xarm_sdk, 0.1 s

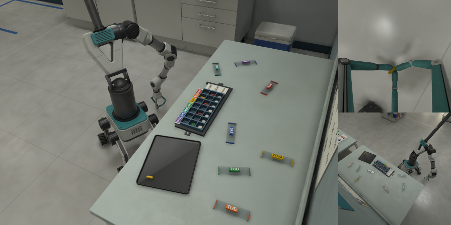R 290 -395 19, 0 0 -100, -96 -28 0, 8, tips 0 -12 167, 7 5 167, -8 5 167. Base. Camera -1479 432 1744, 65 -34 -68, -52 -85 -7
arm.set_servo_cartesian([290.3, -394.7, 18.7, 180.0, 0.0, -73.9])
arm.set_gripper_position(37)
arm.move_thumb(0.0, -12.5, 167.4)
arm.move_index(7.4, 4.9, 167.2)
arm.move_middle(-7.8, 5.0, 167.1)
base.move(0.0, 0.0, 0.0)

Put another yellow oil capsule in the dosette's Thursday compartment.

arm.set_servo_cartesian([290.5, -394.1, 47.1, 179.9, 0.1, -73.9])
arm.set_gripper_position(19)
arm.move_thumb(0.0, -11.1, 166.1)
arm.move_index(5.9, 2.8, 166.3)
arm.move_middle(-6.9, 3.9, 166.7)
base.move(0.0, 0.3, 0.0)
